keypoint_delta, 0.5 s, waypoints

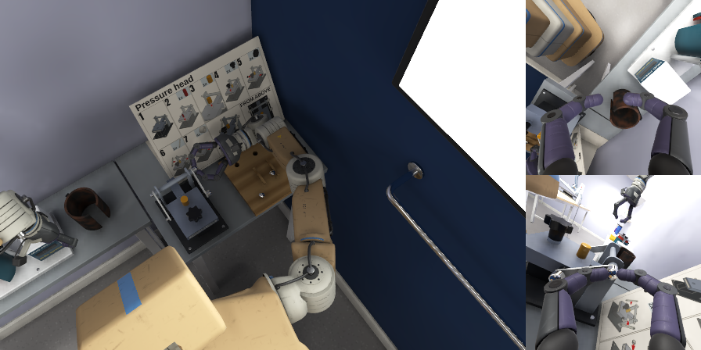R -198 1126 523, -82 0 -57, -50 -50 71, 11, tips 0 -15 130, 0 13 131. L -505 1057 292, 0 100 1, -98 0 19, 27, tips 0 22 130, 0 -22 131. Base. Camera 2080, 0 91 41, 100 0 0

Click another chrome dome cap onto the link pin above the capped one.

R507500505505503495497496505t500495500i500504500 L500500500505500499496500500t500500500i500501500 B500500500
